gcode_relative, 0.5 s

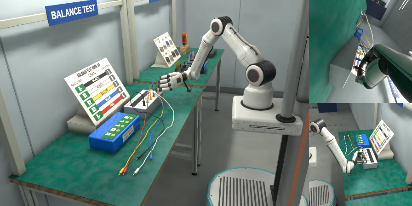R 689 -180 107, 97 10 -22, -7 99 12, 0, tips 24 52 155, 26 78 157, 9 62 95, -14 59 84, -31 58 77. Base. Camera 229 1411 756, 26 -87 -42, -96 -26 -5

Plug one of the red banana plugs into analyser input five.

G91 G1 X-0.5 Y-0.6 Z-3.7
M100 (middle) 0.0 0.3 3.8
M100 (ring) 0.2 -1.3 3.3
M100 (little) 0.5 -1.1 0.8
